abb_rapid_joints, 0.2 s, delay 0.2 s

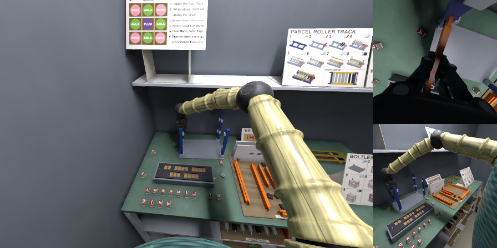R joints 108 -1 45 68 126 57 47, 878 118 168, 5 0 -100, 8 -100 0, 12. Torso joints 790. Base. Camera 138 9 805, 81 8 -58, 10 -100 0
MoveAbsJ [108.0,-0.6,45.0,68.1,126.4,57.3,46.8], vmax, fine, tool0;
g_MoveTo 11.5;
Set_torso [790.3];
Set_base [0.0,0.0,0.0];

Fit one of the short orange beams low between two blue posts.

MoveAbsJ [107.2,-0.8,44.8,67.6,126.1,56.9,46.8], vmax, fine, tool0;
g_MoveTo 0.0;
Set_base [0.1,0.0,0.0];
